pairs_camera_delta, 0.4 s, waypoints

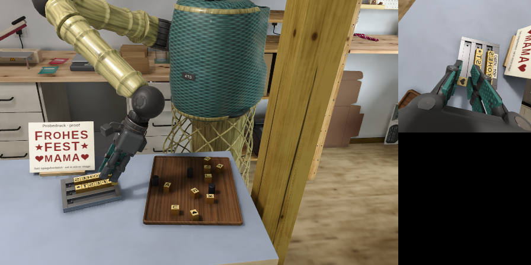R -251 110 887, -51 82 26, -30 -45 84, 21. Base. Camera 1460, 4 -88 -47

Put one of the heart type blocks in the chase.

position x=-13 y=+12 z=+10 rotation rx=+0.2 ry=-5.1 rz=-2.7 grip=-21 | base forward=+0 left=+0 turn_left=+0.0
